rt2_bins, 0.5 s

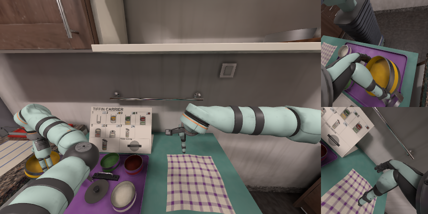R 526 -71 246, 0 0 -100, 100 0 0, 81, tips 13 -10 103, 18 89 104, 3 90 105. L 455 511 182, 8 45 -89, 51 75 42, 81, tips 13 12 102, 17 -95 100, 4 -95 101. Base. Camera 171 5 579, 90 4 -43, 4 -100 -1

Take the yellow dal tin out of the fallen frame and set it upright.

0 128 128 128 128 128 128 0 128 128 128 128 128 128 128 128 128 88 140 126 68 123 170 2 128 128 128 129 128 128 128 128 128 128 128 128
